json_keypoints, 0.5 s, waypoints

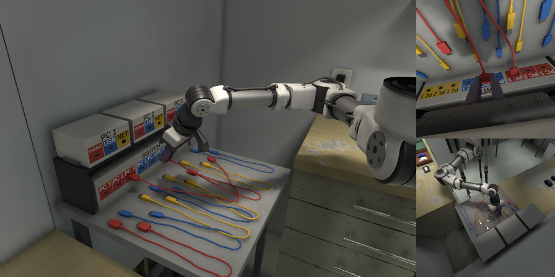R 800 13 95, 49 10 -87, -20 98 0, 20. Base. Camera 250 507 502, 56 -71 -43, -77 -63 3
{"arm": {"points": [741.6, 1.7, 199.3, 804.4, -6.0, 95.5, 796.5, 32.9, 95.4]}, "base": [0.0, 0.0, 0.000]}

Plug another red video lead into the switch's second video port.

{"arm": {"points": [717.7, 110.5, 192.6, 777.9, 112.4, 88.3, 774.1, 132.0, 88.4]}, "base": [0.1, 0.0, 0.000]}
